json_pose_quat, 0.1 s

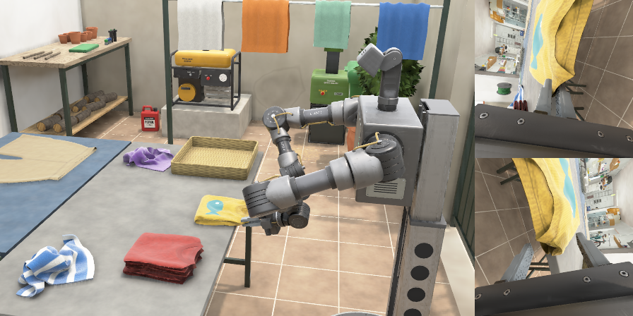R 512 -84 14, 94 15 -31, 32 0 95, 72. L 508 62 16, 94 -14 -31, -31 0 -95, 9. Base. Camera 255 1690 923, 16 -92 -37, -98 -18 1
{"right": {"position": [0.512, -0.084, 0.014], "rotation": [0.370, 0.541, 0.603, 0.454], "gripper": 0.072}, "left": {"position": [0.508, 0.062, 0.016], "rotation": [0.375, -0.543, 0.599, -0.453], "gripper": 0.009}, "base": [0.000, 0.000, 0.000]}

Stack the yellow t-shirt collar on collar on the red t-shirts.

{"right": {"position": [0.523, -0.085, 0.016], "rotation": [0.375, 0.542, 0.599, 0.455], "gripper": 0.069}, "left": {"gripper": 0.008}}
